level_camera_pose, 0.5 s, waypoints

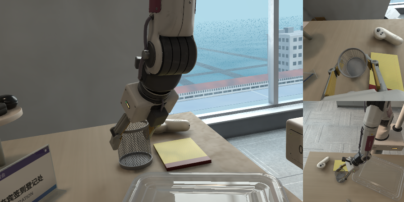R -73 261 679, -36 74 57, 85 1 53, 77. Camera 325, -3 25 97, 99 10 0
R482565420464574557585501553077

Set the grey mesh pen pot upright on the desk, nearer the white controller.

R477559429464574557585500553073
